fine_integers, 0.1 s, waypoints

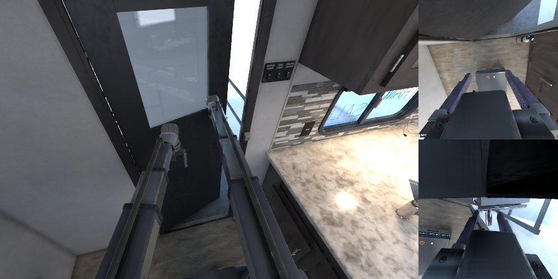R 895 -302 1081, 26 -26 -93, 23 -92 32, 42. L 637 2 1065, 0 0 -100, 0 -100 0, 80. Camera 42 -21 1771, 72 -18 -67, -24 -97 0
89519,-30184,108113,27966,3821,3208,4166,63694,175,106479,-31402,26,20,8000

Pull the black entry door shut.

86258,-30858,108513,28905,3049,5535,4647,63746,328,106479,-31406,11,11,8000
